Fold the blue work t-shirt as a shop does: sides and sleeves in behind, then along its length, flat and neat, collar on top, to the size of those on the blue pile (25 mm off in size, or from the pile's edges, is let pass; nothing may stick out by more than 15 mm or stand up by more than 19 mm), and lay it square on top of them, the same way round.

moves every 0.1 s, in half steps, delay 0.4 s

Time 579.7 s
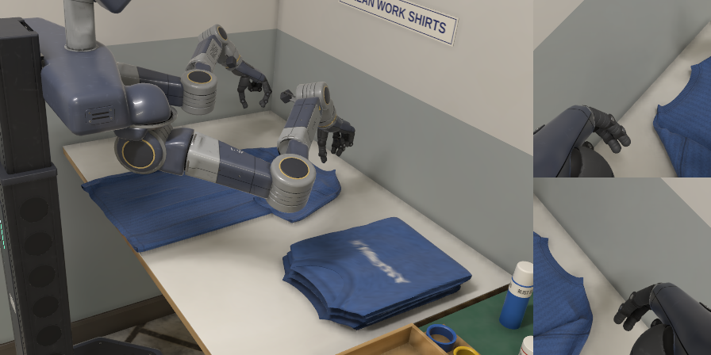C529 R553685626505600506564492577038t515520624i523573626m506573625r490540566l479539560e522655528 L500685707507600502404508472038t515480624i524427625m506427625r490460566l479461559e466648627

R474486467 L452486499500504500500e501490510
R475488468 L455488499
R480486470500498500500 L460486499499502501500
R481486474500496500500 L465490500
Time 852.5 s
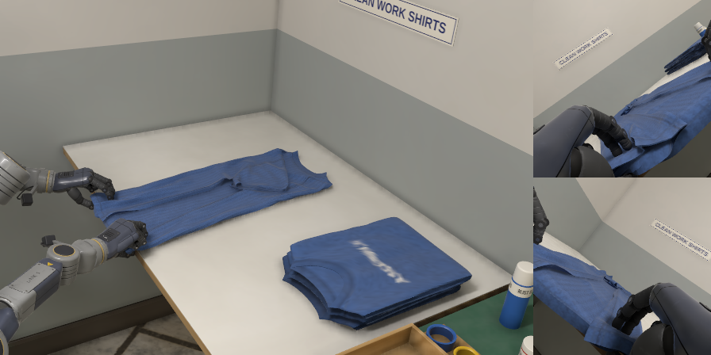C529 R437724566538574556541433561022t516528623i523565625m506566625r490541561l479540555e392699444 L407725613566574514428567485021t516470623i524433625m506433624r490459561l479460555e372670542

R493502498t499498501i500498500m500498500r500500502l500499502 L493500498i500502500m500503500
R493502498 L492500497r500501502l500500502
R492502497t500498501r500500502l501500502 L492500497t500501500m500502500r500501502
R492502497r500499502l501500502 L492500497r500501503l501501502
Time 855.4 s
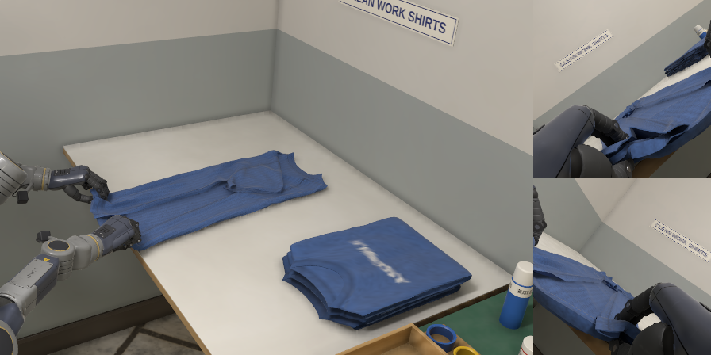C529 R434722565537574555542433562000t516541621i520555625m507556624r490542557l478541552e397695442 L405722611566574514428567485000t518457621i525442625m509443624r490459557l478459552e372668539

R499494501i500480491m500482490 L499494501499500501500e507488502
R499488501499500501500t504530484m498482490 L499488501
R499482501 L499482501500500503500i493519492
R500478500496500501500t503531484i497480491 L499478501498500504500m499518490
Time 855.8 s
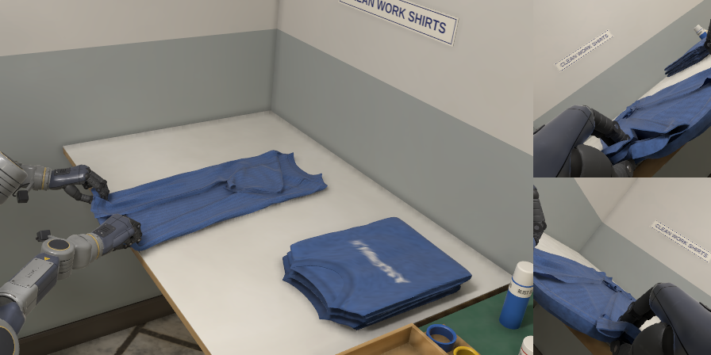C529 R434721565537574555542433562000t516541622i519555625m506554625r490543556l478542551e398695443 L406721611566574514428567485000t518457621i526443625m510443625r490457556l478458551e372668539

R499474501496500501500 L499474501498500504500
R499474501496500501500m499482490 L499476501t502470484m499518490
R499474501497500503500t502532483 L499476501500500503500
R498476504497500503500i495479491 L499476501500500506500
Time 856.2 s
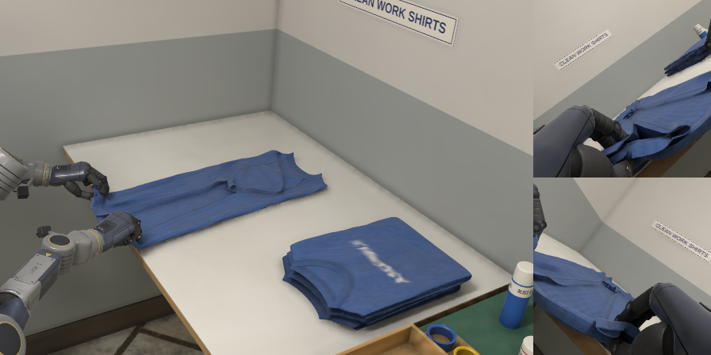C529 R435719565537575555542434562000t518540622i523554625m506553625r490543556l478542551e400693443 L406719611564575514426566484000t518457621i527444625m505444625r490457556l478458551e372666539

R497478503496500501500i495479490 L499478501t502469483m499519489
R499482501m500486491 L499484501500500503500i492519491m499519489
R497488500t502532482i495478489 L499490501
R497494500500500500500i495478490 Li495521490
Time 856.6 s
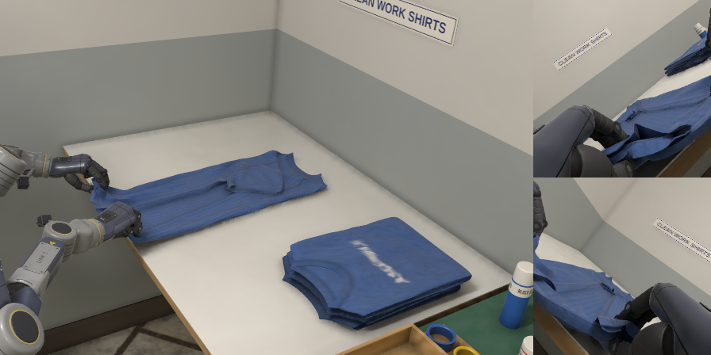C529 R435714566535578553543437564000t518541622i524555626m505549623r490543556l478542551e408688443 L406714611562577513424563484000t518457622i527444626m506444625r490457556l478458551e372663538

hold
hold
Rm500486492
Rt501533482
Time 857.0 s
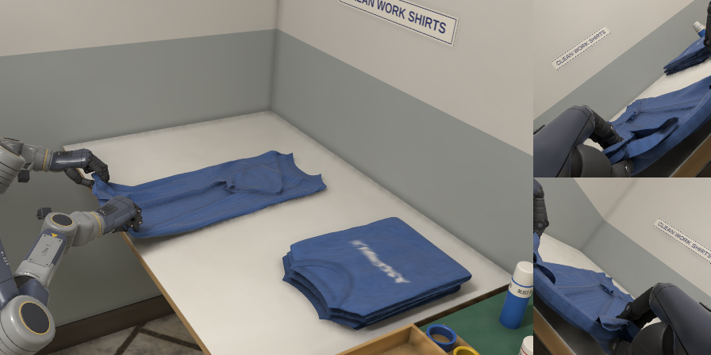C529 R435711566535579551544438565000t518541622i524554626m505549623r490543556l478542551e413685444 L406711611560579513423562484000t515457622i517442626m505445625r490457556l478458551e372660536

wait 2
R497500500e492510500
Re465532500 Le504492504
Re443548501
Re438552507
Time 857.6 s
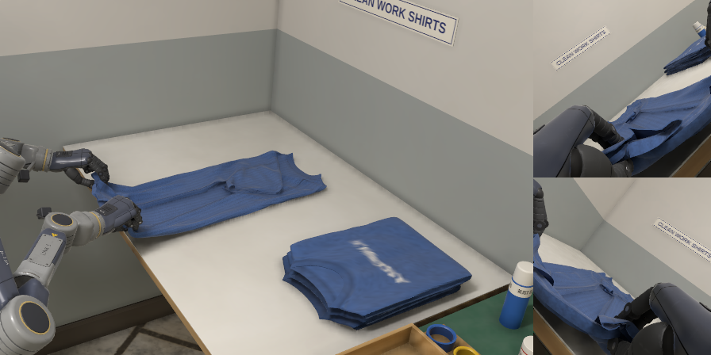C529 R435711566534579551544438565000t519541623i525554626m505547623r490543556l478542551e413685444 L406711611560579513423562484000t516457622i519442626m505445625r490457556l478458551e372660536

Re440548510 L497498500
Re442542514
Re444538517
Re446536521
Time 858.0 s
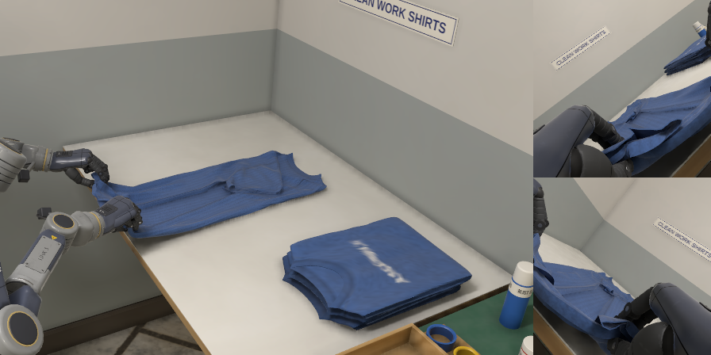C529 R435711566534579551544438565000t519541623i525554626m505547623r490543556l478542551e406691444 L406711611560579513423562484000t516457622i519442626m505445625r490457556l478458551e373660537

R499498501e453530523 L499498501
R505492506499500501500e484518521 L505492506499500501500
R512486510498500504500e518506519 L512486510497500503500
R517480515497500506500e535502519 L517482515497500503500
